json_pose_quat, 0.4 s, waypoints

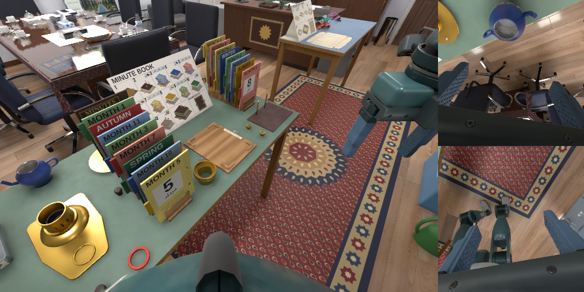R 339 -262 376, 0 0 -100, 0 -100 0, 85. L 493 669 259, 43 8 -90, -16 99 1, 108. Base. Head 0 45. Camera 111 0 609, 71 0 -70, 0 -100 0
{"right": {"position": [0.339, -0.262, 0.376], "rotation": [0.000, -1.000, -0.002, -0.001], "gripper": 0.085}, "left": {"position": [0.493, 0.669, 0.259], "rotation": [0.221, -0.075, 0.972, 0.022], "gripper": 0.108}, "base": [0.000, 0.000, 0.000], "head": [0.001, 0.782]}

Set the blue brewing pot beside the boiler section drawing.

{"left": {"position": [0.493, 0.670, 0.259]}, "base": [-0.003, 0.003, -0.039]}
